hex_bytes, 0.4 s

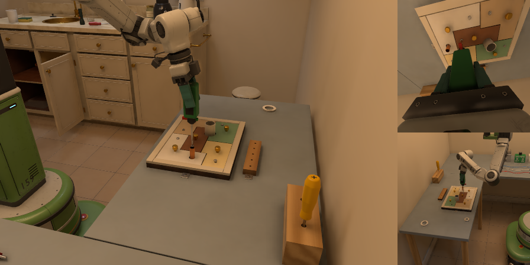R -21 366 872, 26 96 -7, 26 0 96, 46. Base. Camera 560, 0 48 88, 100 0 0

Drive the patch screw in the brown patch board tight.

8008008008008008009CC800800800
